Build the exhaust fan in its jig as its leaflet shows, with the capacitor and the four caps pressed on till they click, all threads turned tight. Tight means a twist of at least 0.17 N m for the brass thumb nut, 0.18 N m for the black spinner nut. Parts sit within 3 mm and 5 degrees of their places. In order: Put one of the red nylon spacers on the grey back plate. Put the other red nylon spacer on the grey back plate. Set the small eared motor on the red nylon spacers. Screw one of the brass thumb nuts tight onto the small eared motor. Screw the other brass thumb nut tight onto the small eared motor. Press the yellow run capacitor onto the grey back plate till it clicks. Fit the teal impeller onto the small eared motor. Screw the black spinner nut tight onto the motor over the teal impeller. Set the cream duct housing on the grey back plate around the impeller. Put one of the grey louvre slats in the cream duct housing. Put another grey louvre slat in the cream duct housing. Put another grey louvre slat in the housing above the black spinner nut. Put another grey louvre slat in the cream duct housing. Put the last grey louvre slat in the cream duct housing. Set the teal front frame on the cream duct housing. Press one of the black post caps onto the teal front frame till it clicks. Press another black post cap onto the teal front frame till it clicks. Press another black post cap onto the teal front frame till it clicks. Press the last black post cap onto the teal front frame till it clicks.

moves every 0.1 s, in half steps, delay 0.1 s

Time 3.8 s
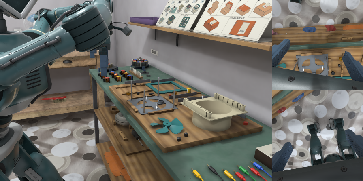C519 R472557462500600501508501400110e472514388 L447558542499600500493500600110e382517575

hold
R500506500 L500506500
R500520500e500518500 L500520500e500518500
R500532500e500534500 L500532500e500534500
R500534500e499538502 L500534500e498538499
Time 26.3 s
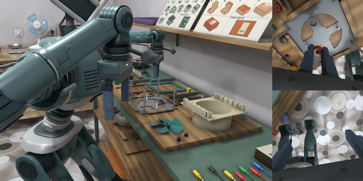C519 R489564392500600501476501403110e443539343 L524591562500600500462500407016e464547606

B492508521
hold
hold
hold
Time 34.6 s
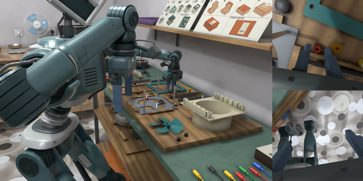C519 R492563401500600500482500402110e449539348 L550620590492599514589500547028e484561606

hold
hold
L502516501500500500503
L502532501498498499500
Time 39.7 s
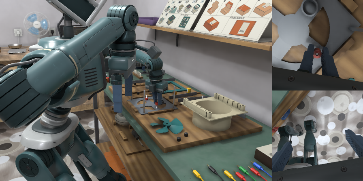C519 R492563401500600500482500402110e449540348 L528621543510599512574500433017e488565604

L500512500
L499512502
L499510502
L500510500
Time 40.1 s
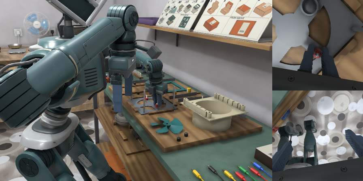C519 R492563401500600500482500402110e449540348 L528624543510599512574500433017e488565604

L500512500
L500512500
L500508500
L500504500
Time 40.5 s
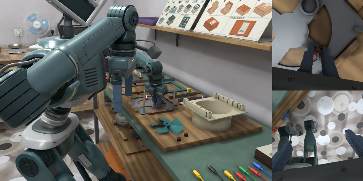C519 R492563401500600500482500402110e449540348 L528626543510599512574500433017e488566603

hold
hold
L500502500500500500540
L500502500500500500540
L500502500502500501538
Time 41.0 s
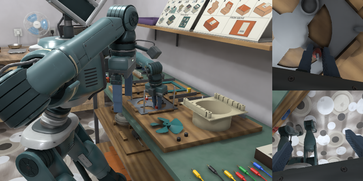C519 R492563401500600500482500402110e449540348 L528626543510599512574500433025e488566603

hold
L500500500500500500500
hold
hold
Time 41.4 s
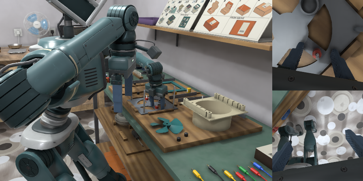C519 R492563401500600500482500402110e449540348 L528627543510599512575501433058e488566603

hold
L500488500
L500466500
L513438500500508500500
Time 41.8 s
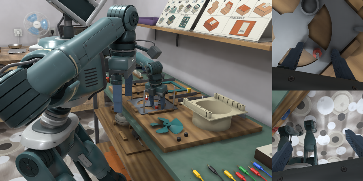C519 R492563401500600500482500402110e449540348 L528625543510599512574501433058e488566603

L530414499499518502500
L544404500497528503500
L553402502497532503500
L556416502497534503500
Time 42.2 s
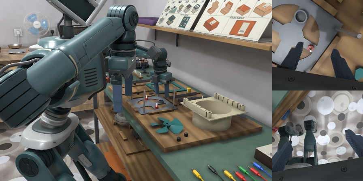C519 R492563401500600500482500402110e449540348 L534607543510599510564501423058e490563603

L556440502497536503500
L566474502499544504500
L581510505498552506500
L591536506499560507500
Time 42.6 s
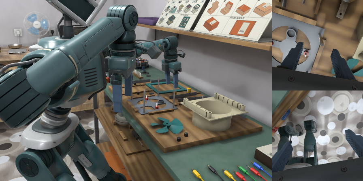C519 R492563401500600500482500402110e449540348 L547597544509599505538501408058e496561599

L593548507499562507500
L595546508501564506500
L597542508501564506500
L595536508502564507500
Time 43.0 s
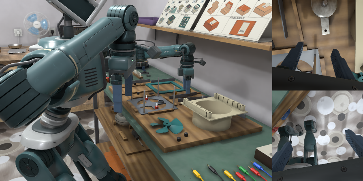C519 R492563401500600500482500402110e449540348 L567605545504600500494500400058e505565591

L589530509503560505500
L572524507502548504500
L550522505502532501500
L529516503503518500500
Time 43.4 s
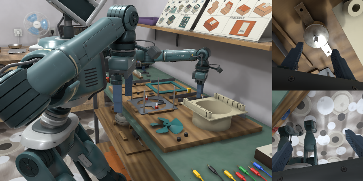C519 R492563401500600500482500402110e449540348 L584611546500600500457499410058e516566579

L512508502501508498500
hold
hold
hold
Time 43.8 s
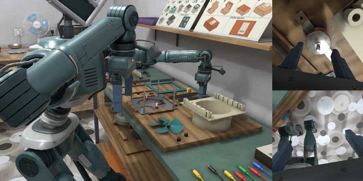C519 R492563401500600500482500402110e449540348 L587612547500600500452500412058e518566576

L501518498500500500518
L503534497
L503544497
L501542498498502499500
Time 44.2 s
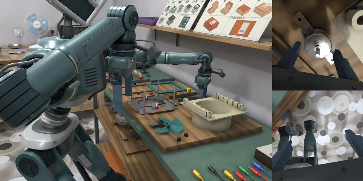C519 R492563401500600500482500402110e449540348 L587617546500600500452500412071e518567575

L500536500
L499524502500500500500
L500512500
L500504500
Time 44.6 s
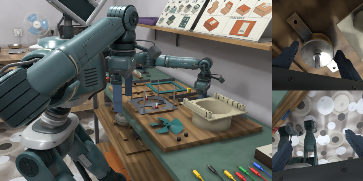C519 R492563401500600500482500402110e449540348 L587623546500600500451500413076e517570575

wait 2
L500500500500500500460
L500500500500500500460
L500500500500500500460
L500500500500500500460
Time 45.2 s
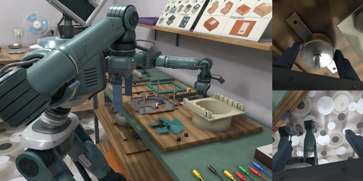C519 R492563401500600500482500402110e449540348 L587624546500600500451500413065e518570575

L500500500500500500460
L500500500500500500490
L500488500500500500490
L500466500500500500490
L498444499498498499500
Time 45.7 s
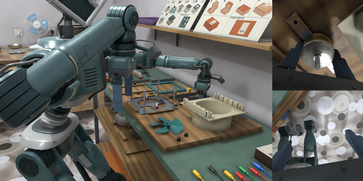C519 R492563401500600500482500402110e449540348 L587623546500600500451500413059e518570575

L494430498498496499500
L481438495500488500500
L464458491500476500500
L449476489500466500500
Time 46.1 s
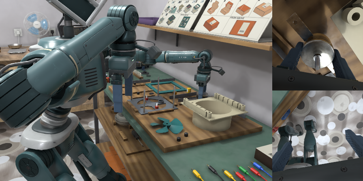C519 R492563401500600500482500402110e449540348 L585612546501600500455500411059e517566577

L444482490500464500500
L444480490500462500500
L442480491499462502500e473492532
L444474495499464502500e474488531
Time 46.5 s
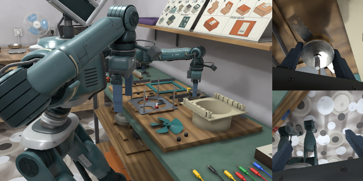C519 R492563401500600500482500402110e449540348 L574608544501600500479500402059e512566584

L447464498500464500500
L457446498500470500500
L472424500499480502500
L476422501499484502500e495466509
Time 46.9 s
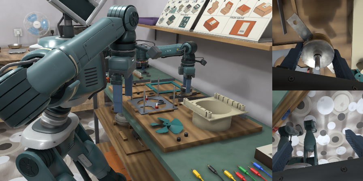C519 R492563401500600500482500402110e449539348 L563601543500600500504500400059e507564590

L475440502500482500500e494462511
L466464503500476500500
L455482504500468500500
L447492508500464500500
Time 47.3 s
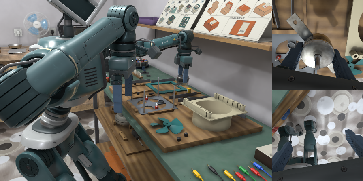C519 R492564401500600500482500402110e449540348 L557589544500600500518500402059e505558593

L444498511500462500500
L443498512499462502500
L444496514499462502500
L448506516499462502500
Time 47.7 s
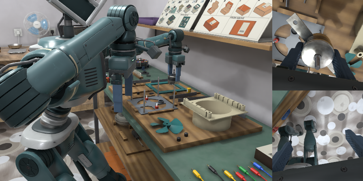C519 R492563401500600500482500402110e449540348 L546589546500600500544500410059e497557599

L449522518500464500500
L452540520502466501500
L454552521502468501500
L457560521499468502500
